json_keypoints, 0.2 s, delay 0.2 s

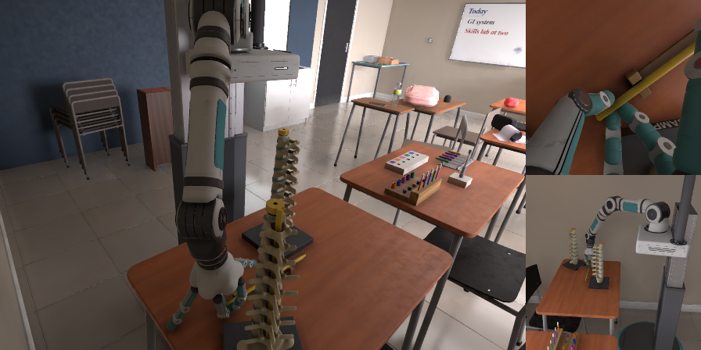R 567 -298 21, -2 19 -98, 99 12 0, 8, tips 0 -12 147, 110 -36 132, 7 10 147, -7 9 148, -108 -35 133. Base. Camera 985 -530 574, -72 54 -44, 58 81 5
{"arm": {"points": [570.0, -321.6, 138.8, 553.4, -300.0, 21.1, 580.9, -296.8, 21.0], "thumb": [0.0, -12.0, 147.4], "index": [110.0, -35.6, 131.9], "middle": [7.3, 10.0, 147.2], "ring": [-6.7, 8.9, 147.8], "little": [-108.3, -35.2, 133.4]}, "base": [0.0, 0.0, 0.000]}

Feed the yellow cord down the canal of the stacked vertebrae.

{"arm": {"points": [569.7, -318.3, 156.7, 556.9, -296.3, 39.0, 576.8, -294.0, 39.0], "thumb": [0.0, -8.2, 145.7], "index": [109.1, -35.2, 132.8], "middle": [5.5, 8.1, 145.8], "ring": [-4.2, 5.4, 145.9], "little": [-110.0, -35.3, 131.8]}, "base": [-0.2, -0.2, 0.000]}
